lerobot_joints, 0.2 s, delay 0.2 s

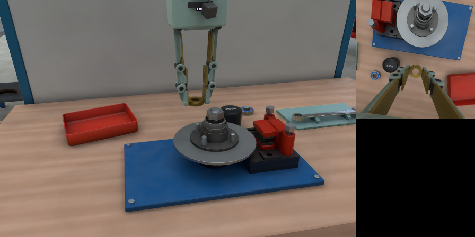R joints 30 50 81 0 51 -31, 814 -453 102, -2 1 -100, -2 100 1, 40. Torso joints 145. Camera 144 -305 372, 89 -14 -44, -16 -99 -3
{"j1.pos": 30.0, "j2.pos": 49.6, "j3.pos": 80.6, "j4.pos": -0.3, "j5.pos": 50.9, "j6.pos": -31.1, "grip.pos": 23, "t1.pos": 144.5}

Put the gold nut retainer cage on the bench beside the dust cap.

{"j1.pos": 29.9, "j2.pos": 53.0, "j3.pos": 81.8, "j4.pos": 0.1, "j5.pos": 45.4, "j6.pos": -0.1, "grip.pos": 21, "t1.pos": 144.6}
